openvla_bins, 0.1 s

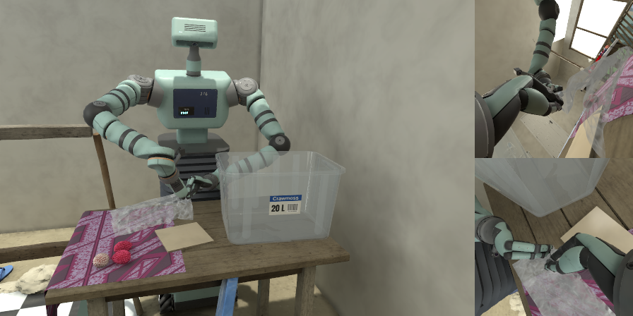R -202 123 1128, -20 28 94, 57 81 -12, 0, tips 12 35 105, 14 45 106, 5 37 53. L -177 137 1141, -32 69 -65, 38 72 58, 0, tips 11 -38 104, 19 -42 105, 3 -41 105. Camera 1109, 2 -97 -24

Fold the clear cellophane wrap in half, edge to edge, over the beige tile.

128 128 128 128 128 128 0 128 128 128 128 128 128 128 128 128 128 128 128 128 128 128 0 128 128 128 128 128 128 128 128 128
